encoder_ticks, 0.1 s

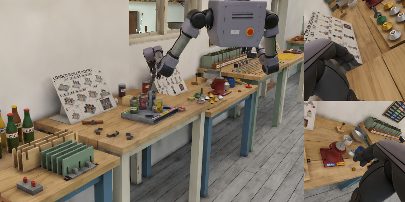R joints 14 19 126 17 -98 11, 497 -330 318, 6 0 -100, 100 0 6, 96, tips 15 -12 123, 26 105 124, 5 106 125, -16 106 122, -40 102 103. L joints 8 27 100 47 -75 -31, 504 355 146, 0 1 -100, -81 59 0, 71, tips 15 -4 124, 24 -90 126, 5 -90 125, -11 -40 66, -27 -38 59. Torso joints 732. Base. Camera -1998 882 709, 94 -19 -28, -19 -98 2
2208,2266,3487,2245,930,2178,96,15,-12,123,26,105,124,5,106,125,-16,106,122,-40,102,103,2141,2358,3186,2579,1193,1696,71,15,-4,124,24,-90,126,5,-90,125,-11,-40,66,-27,-38,59,732,0,0,2048

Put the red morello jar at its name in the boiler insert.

2205,2264,3490,2244,930,2178,96,15,-12,123,26,105,124,5,106,125,-16,106,122,-40,102,103,2138,2361,3188,2582,1195,1697,71,15,-3,125,25,-90,126,5,-90,125,-11,-40,65,-27,-38,59,732,19,-10,2048
